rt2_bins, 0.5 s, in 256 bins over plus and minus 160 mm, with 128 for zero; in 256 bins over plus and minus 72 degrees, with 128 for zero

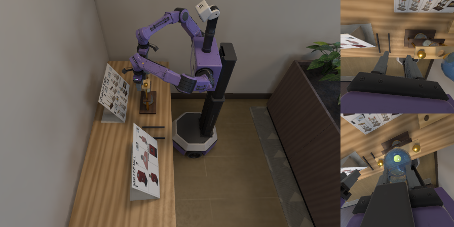R 479 58 1175, 0 0 -100, -19 -98 0, 47. L 502 245 1119, 0 0 -100, -16 -99 0, 46. Base. Camera 343 1217 2109, -3 -60 -80, -100 1 4

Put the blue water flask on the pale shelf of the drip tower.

0 128 128 123 129 128 129 160 128 128 128 128 128 128 130 128 128 128
